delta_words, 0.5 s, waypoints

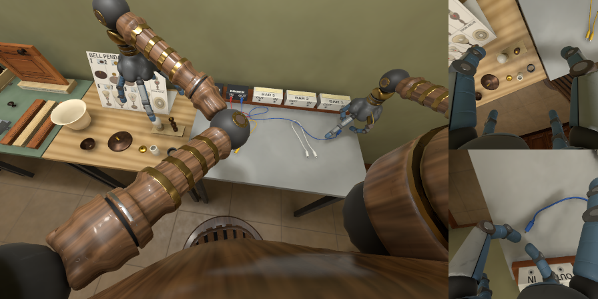R 621 744 533, 0 100 0, -47 0 88, 19, tips 0 -19 163, 146 0 157, 0 19 163, -145 0 158. L -279 511 515, 0 100 0, 98 0 18, 195, tips 0 110 179, 110 0 179, 0 -110 179, -110 0 179. Base. Camera 798, 0 88 47, 100 0 0

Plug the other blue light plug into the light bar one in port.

R left 29 down 33 near 17 tipaway 1 ccw 15 tipright 1 close 1t500500500i500500500m500500500r499500499 L right 0 B500500500
